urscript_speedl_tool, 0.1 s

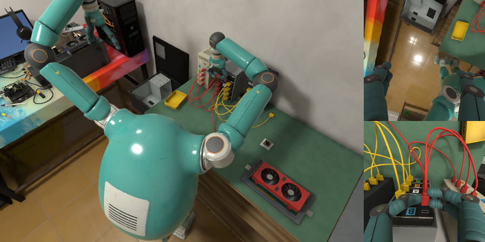R 161 749 880, 10 99 10, -76 2 65, 9, tips 0 -13 129, 12 13 130, -12 14 131. L -369 502 847, 0 100 0, 91 0 -41, 126, tips 0 75 145, 12 -74 147, -12 -74 147. Base. Camera 1722, -3 79 62, 100 4 0

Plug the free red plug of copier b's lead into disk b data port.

speedl(in_tool([-0.024, 0.000, -0.001, -0.01, 0.00, -0.09]), a=5) # right
rq_move(254) # right
set_thumb([0.000, 0.000, 0.000]) # right
set_index([0.000, 0.000, 0.000]) # right
set_middle([0.000, 0.000, 0.000]) # right
speedl(in_tool([0.000, 0.000, 0.000, 0.00, 0.00, 0.00]), a=5) # left
rq_move(0) # left
set_thumb([0.000, 0.000, 0.000]) # left
set_index([0.000, 0.000, 0.000]) # left
set_middle([0.000, 0.000, 0.000]) # left
set_base([0.000, 0.000, 0.00])
